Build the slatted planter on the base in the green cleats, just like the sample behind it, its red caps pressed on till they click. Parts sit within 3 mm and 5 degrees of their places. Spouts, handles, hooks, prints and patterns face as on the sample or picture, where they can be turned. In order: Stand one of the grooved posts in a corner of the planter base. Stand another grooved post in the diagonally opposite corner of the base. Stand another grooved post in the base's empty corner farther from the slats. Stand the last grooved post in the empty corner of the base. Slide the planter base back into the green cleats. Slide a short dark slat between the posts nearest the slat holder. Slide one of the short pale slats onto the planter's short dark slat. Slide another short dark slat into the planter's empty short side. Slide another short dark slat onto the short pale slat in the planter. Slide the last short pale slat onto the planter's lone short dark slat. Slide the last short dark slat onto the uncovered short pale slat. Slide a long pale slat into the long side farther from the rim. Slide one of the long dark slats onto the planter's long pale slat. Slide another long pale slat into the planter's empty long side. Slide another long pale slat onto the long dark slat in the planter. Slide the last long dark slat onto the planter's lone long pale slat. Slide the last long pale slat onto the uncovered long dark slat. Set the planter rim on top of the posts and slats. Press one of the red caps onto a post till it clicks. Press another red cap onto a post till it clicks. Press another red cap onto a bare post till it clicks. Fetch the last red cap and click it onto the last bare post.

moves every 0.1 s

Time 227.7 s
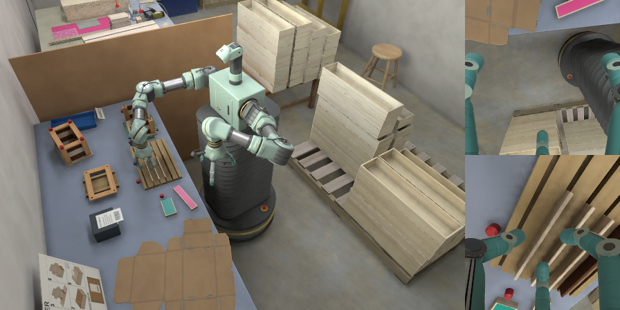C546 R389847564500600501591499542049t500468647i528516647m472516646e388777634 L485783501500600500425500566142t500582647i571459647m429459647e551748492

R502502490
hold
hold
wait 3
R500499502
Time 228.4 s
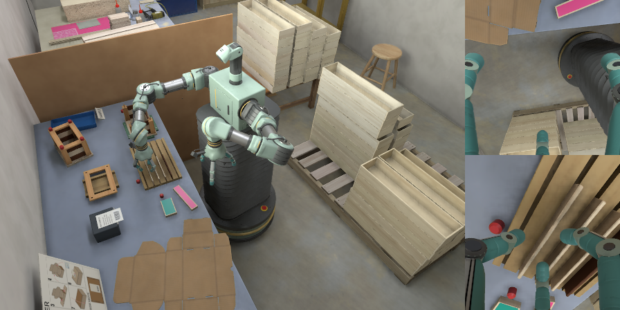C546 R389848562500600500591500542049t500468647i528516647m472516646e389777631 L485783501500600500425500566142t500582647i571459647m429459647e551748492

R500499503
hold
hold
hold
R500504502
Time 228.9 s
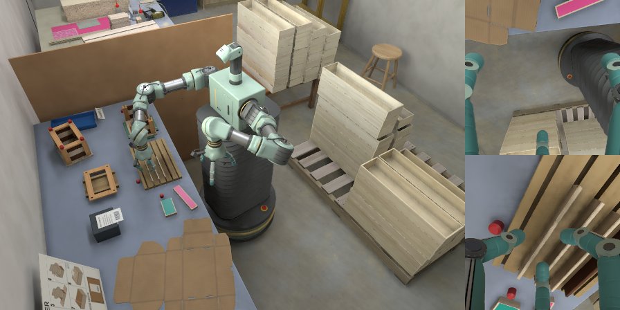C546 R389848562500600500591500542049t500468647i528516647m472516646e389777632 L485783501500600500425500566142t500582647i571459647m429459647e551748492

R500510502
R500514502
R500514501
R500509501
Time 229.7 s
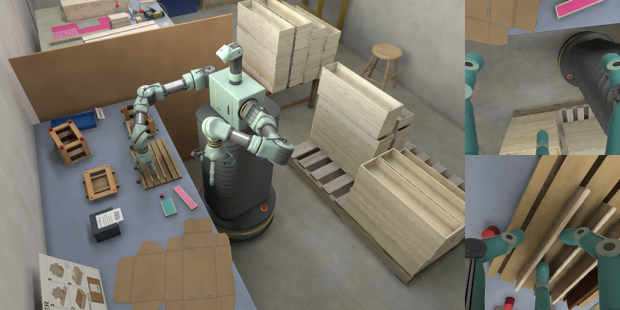C546 R389853562500600500591500541048t500468647i528516647m473516646e389781631 L485783501500600500425500566142t500582647i571459647m429459647e551748492

Rt500513502i489494500m511494500
Rt500514501i490494500m510494500
Rt500516499
Rt500516497
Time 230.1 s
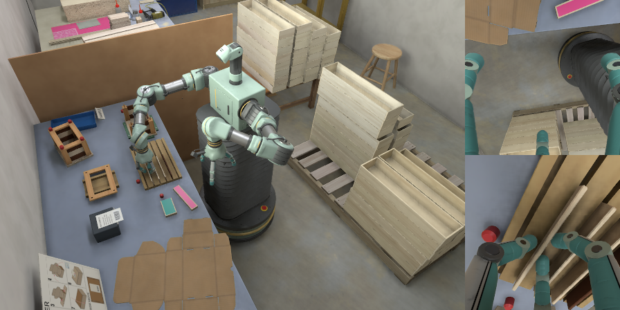C546 R389853562500600500591500542020t500487647i518510647m483510647e389781631 L485783501500600500425500566142t500582647i571459647m429459647e551748492

Rt500512497
Rt500508497i499500500
Rt500509496i498499500
Rt500512494i498497499m501497499
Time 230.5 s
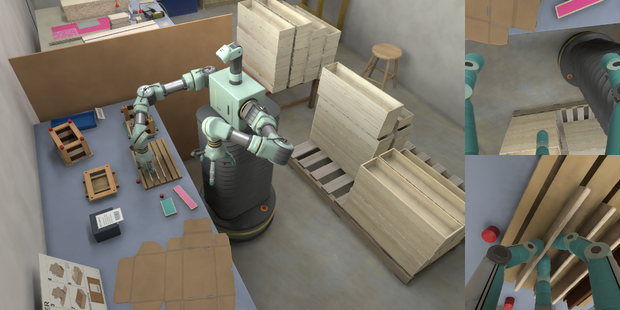C546 R389853562500600500591500542016t500494646i517512647m483512647e389781631 L485783501500600500425500566142t500582647i571459647m429459647e551748492

Rt500513493i497495499m501495499
Rt500512493i497492498m501492499
Ri497490497m501490498
Rt500510494i497487496m501487498
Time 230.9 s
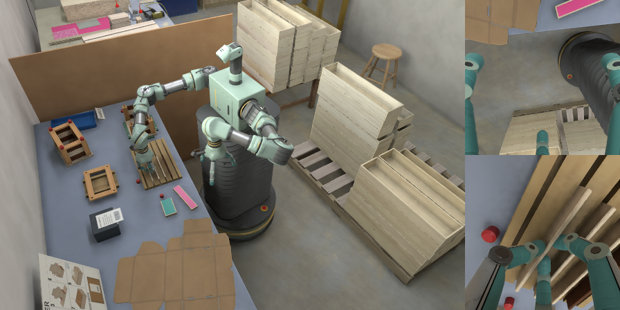C546 R389853562500600500591500542014t500495645i517512647m483512647e389781631 L485783501500600500425500566142t500582647i571459647m429459647e551748492

R501497501
R501489501
R500477501
R499460503
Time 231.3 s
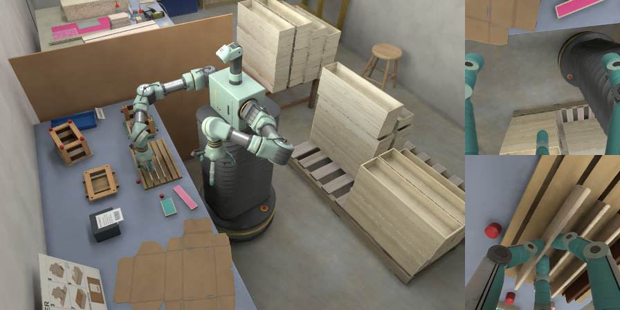C546 R389849562500600500591500542014t500494646i517510647m483510648e389779632 L485783501500600500425500566142t500582647i571459647m429459647e551748492

R497447506
R493442516500500499500t500504498i500499500m501500498
R488444528t500505497
R481454542501500498500t500507496m501499497
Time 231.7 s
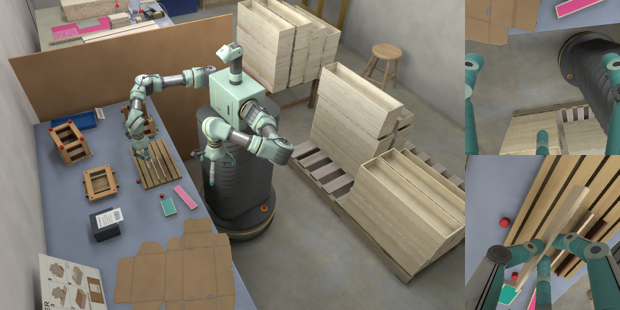C546 R386831567500600500591499542016t500494645i517511647m483512646e388767636 L485783501500600501425500566142t500582647i571459647m429459647e551748492

R476465552t500509495i499497499m501496497
R472477558t500509495i498495498m501494498
R471483560501500499500i498493497m501491499
R471486561
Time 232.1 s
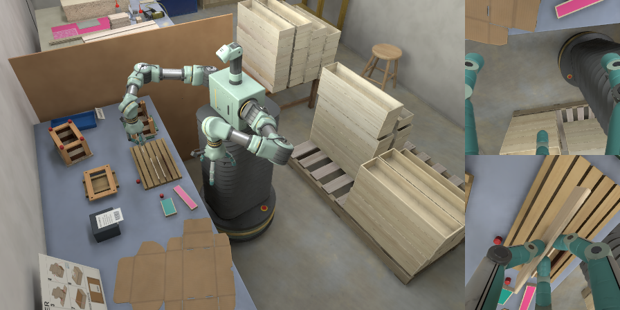C546 R378823584502600501591498542015t500495645i517512647m483512646e384761654 L485783501500600500425500566142t500582647i571459647m429459647e551748492

R471486561501501499500
R471486561501501499500t500501500i500497501m501498501
R471485561t500502499i500495501m501497501
R471485561501500499500t500504498i500493500m501496500
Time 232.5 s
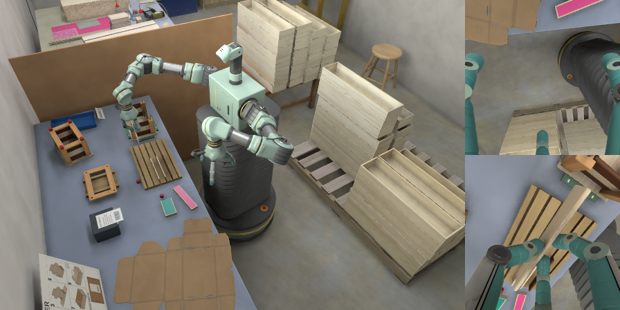C546 R367818608503600502591497541016t500493646i517511648m483511648e384758673 L485783501500600500425500566142t500582647i571459647m429459647e551748492

R471486561t500507497i499492499m502494500
R471486561501500499500t500509496i499492498m502493498
R471486561501500499500t500510495i498492496m502492497
R471486561501500499500
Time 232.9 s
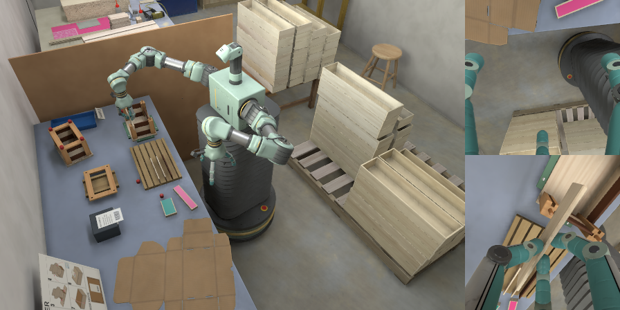C546 R358813629505600502591495541014t500493646i517509647m484510647e387756689 L485783501500600500425500566142t500582647i571459647m429459647e551748492

R471486560501500499500
R471490560501500499500
R473496557501500499500
R479512546501500499500
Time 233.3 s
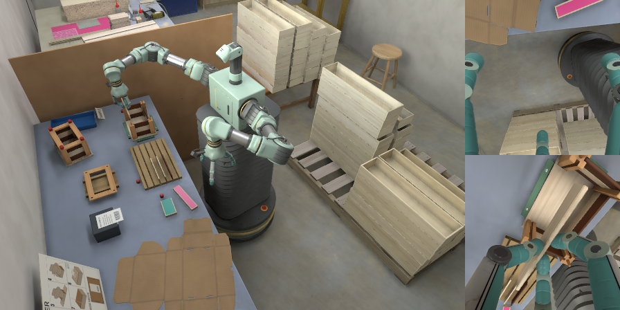C546 R349811647506600503591494541015t500493646i517509646m484510647e391755700 L485783501500600500425500566142t500582647i571459647m429459647e551748492

R486527532
R493533516
R497529506
R500519501500500500500
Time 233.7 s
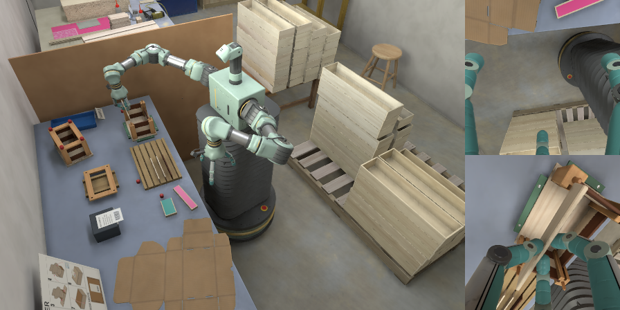C546 R345821655507600503591492541015t500493646i517509646m484510647e391760704 L485783501500600500425500566142t500582647i571459647m429459647e550748492

R502513500
R502506500
hold
hold
hold
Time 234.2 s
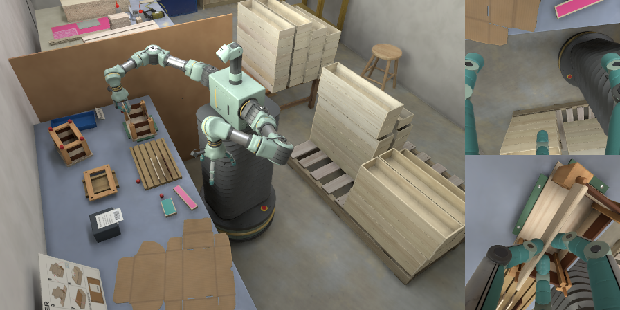C546 R345824655507600503591492541015t500493646i517509646m484510647e391762704 L485783501500600500425500566142t500582647i571459647m429459647e551748492

hold
hold
R502498500
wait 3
R502499500497503502500
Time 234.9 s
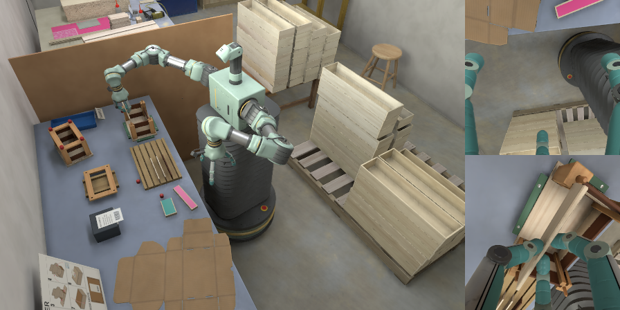C546 R346824655507600503591492541015t500493646i517509646m484510647e391762704 L485783501500600500425500566142t500582647i571459647m429459647e551748492

R504499501495504504500
R504499501495504504500
R503499501497502503500
hold
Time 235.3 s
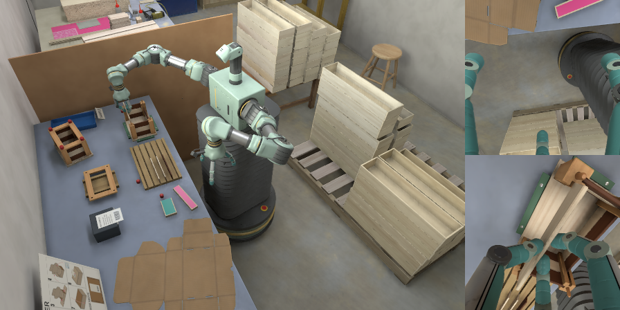C546 R346824655503600498593498537015t500493646i517509646m484510647e393763708 L485783501500600500425500566142t500582647i571459647m429459647e551748492

R501499500
hold
hold
R501499501502500501500
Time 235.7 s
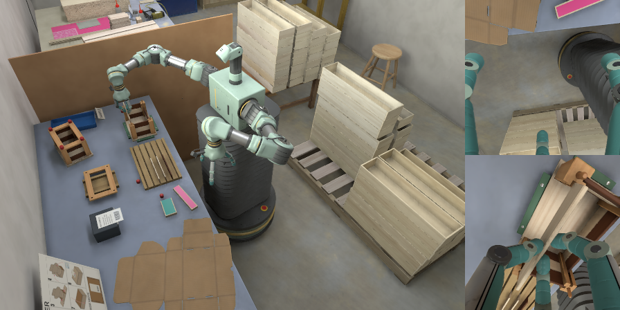C546 R346824655503600498593498537015t500493646i517509646m484510647e393763708 L485783501500600500425500566142t500582647i571459647m429459647e550748492

R501500501504500502500
R501502500
R501503500503500501500
R502504499
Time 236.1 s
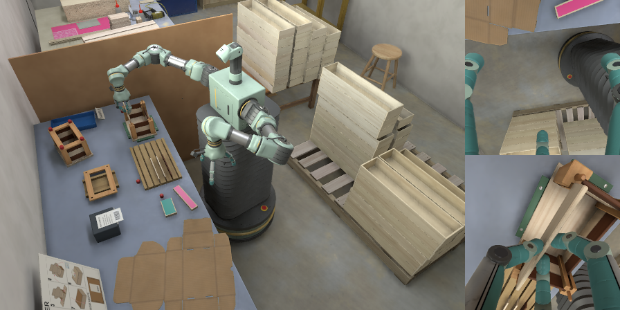C546 R346825655501600502593498537015t500493646i517509646m484510647e392763707 L485783501500600500425500566142t500582647i571459647m429459647e550748492

R502503498
R503502498
R502501499499500500500
R502502500498500500500
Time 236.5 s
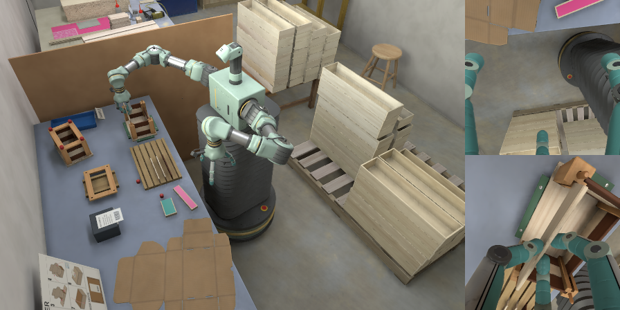C546 R347826655501600503593498537015t500493646i517509646m484510647e392763707 L485783501500600500425500566142t500582647i571459647m429459647e551748492

R501503501497500499500
R500504502497500499500
R500506503497500499500
R500511502498500499500
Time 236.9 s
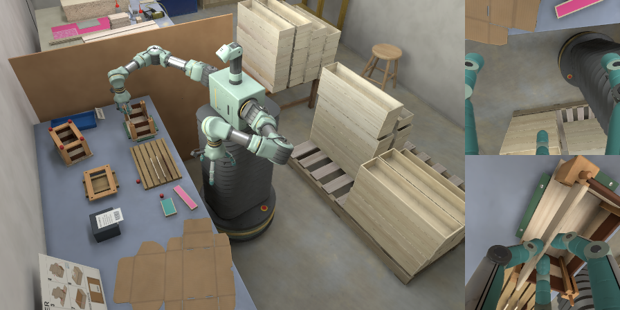C546 R346828655502600499593498537015t500493646i517509646m484510647e392765708 L485783501500600500425500566142t500582647i571459647m429459647e551748492

R501517502
R501526501
R501532501
R501537500
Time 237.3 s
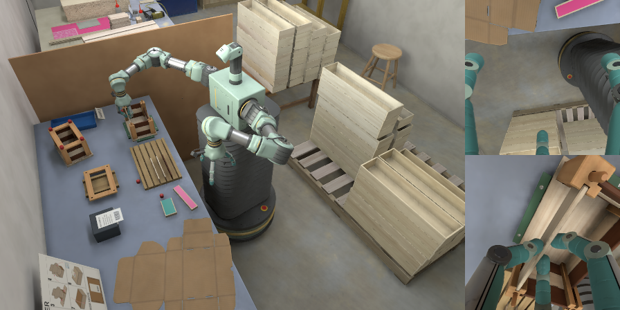C546 R346836655503600499593498537015t500493646i517509646m484510647e392769708 L485783501500600500425500566142t500582647i571459647m429459647e551748492

R501536500
R501532500
R501525501
R501517501
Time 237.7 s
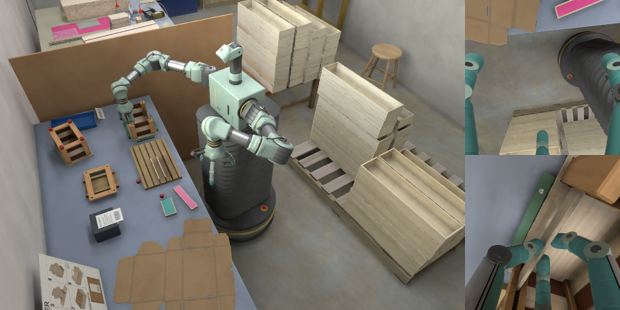C546 R346848655503600499593498537015t500493646i517509646m484510647e391774707 L485783501500600500425500566142t500582647i571459647m429459647e551748492

R501511500
R501505500
hold
hold
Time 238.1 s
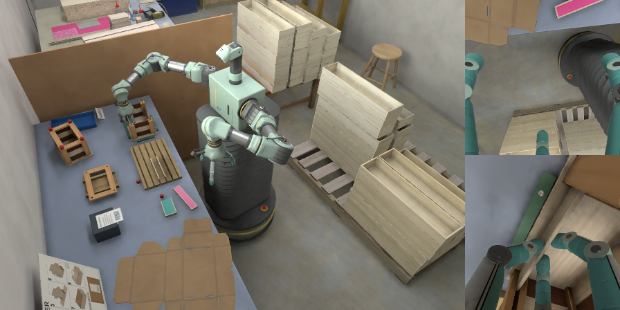C546 R346851655503600498593498537014t500493646i517509646m484510647e391775707 L485783501500600500425500566142t500582647i571459647m429459647e551748492

hold
Rt500487499i511506500m489506500
Rt500489498i509505498m491505498
Rt500489498i508505498
R501499500t500485500i507505500m492505500
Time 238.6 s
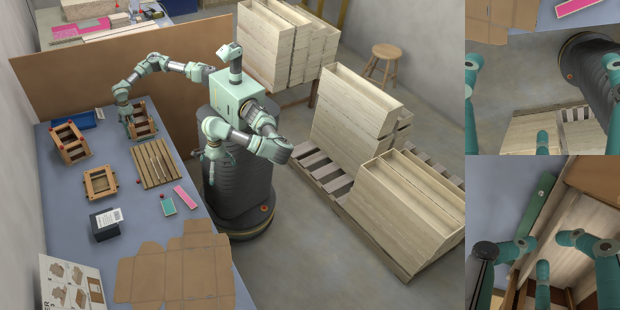C546 R346851655503600498593498537031t500484645i524513645m477514646e391775707 L485783501500600500425500566142t500582647i571459647m429459647e551748492

Rt500484502i504503502m496502501
Rt500488502i502502502
hold
Rt500499501
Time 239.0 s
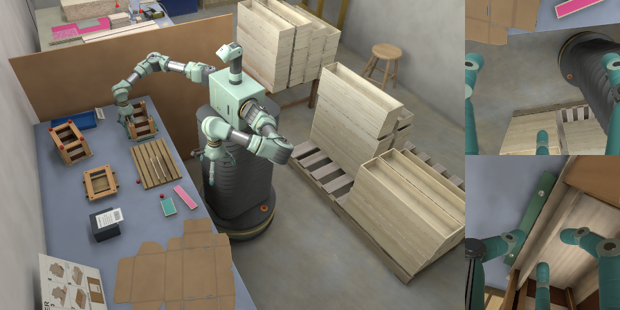C546 R346852655503600498593498537049t500468646i529516646m472517646e391775707 L485783501500600500425500566142t500582647i571459647m429459647e551748492

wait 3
R501489501
R501477501
R501459500
R502447499e501477500
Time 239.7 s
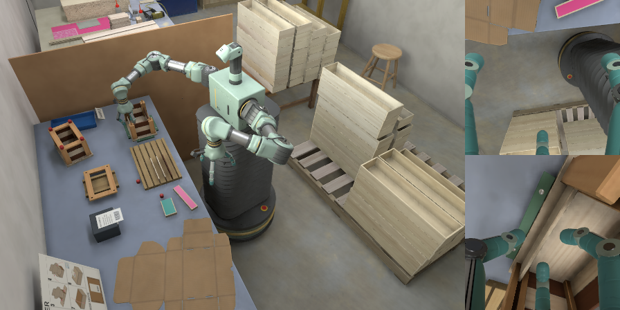C546 R346846655503600498593498537049t500468647i528516646m472517646e392773708 L485783501500600500425500566142t500582647i571459647m429459647e551748492

R506439492500499500500e500472496
R511440484
R521454468
R527471456501499501500
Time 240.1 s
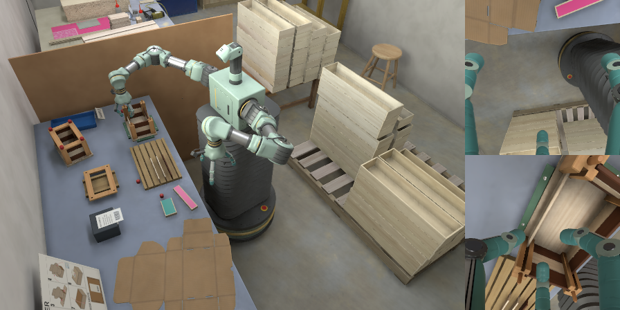C546 R349826650502600498593499538049t500468647i528516646m472517646e392764707 L485783501500600500425500566142t500582647i571459647m429459647e551748492

R533489446
R535501443
R536508443
R536510443500499500500
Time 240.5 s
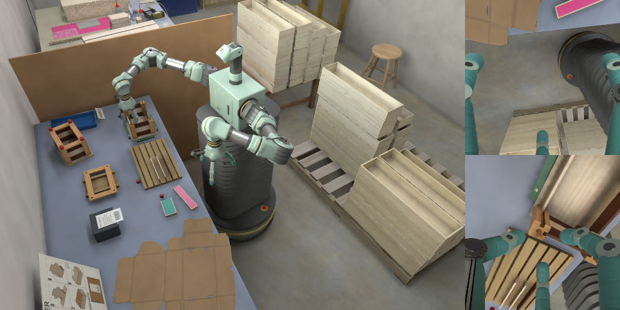C546 R358824633501600499592499539049t500468647i528516646m472517646e388762696 L485783501500600500425500566142t500582647i571459647m429459647e550748492

R535509443
R535509443
R535509443
R535510443499499500500
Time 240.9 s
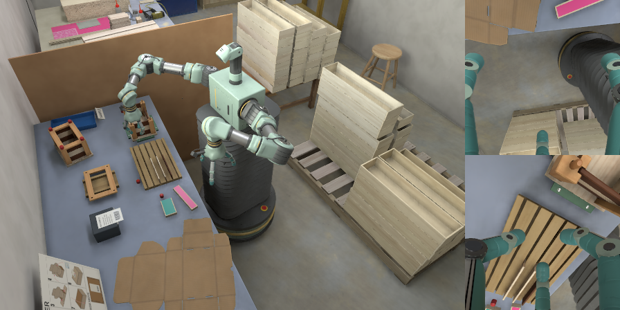C546 R371828611501600500592499539049t500468647i528516646m472517646e384764680 L485783501500600500425500566142t500582647i571459647m429459647e551748492

R535509443
R535509444
R535509444500499500500
R535509444500499501500
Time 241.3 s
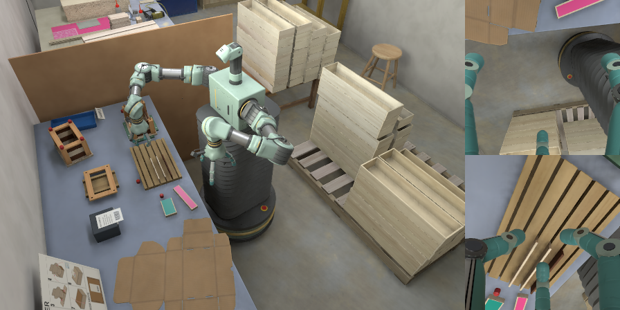C546 R382832591501600500592499540049t500468647i528516646m472517646e383766661 L485783501500600500425500566142t500582647i571459647m429459647e551748492

R534510444
R533512445
R529519453
R523526464500499500500
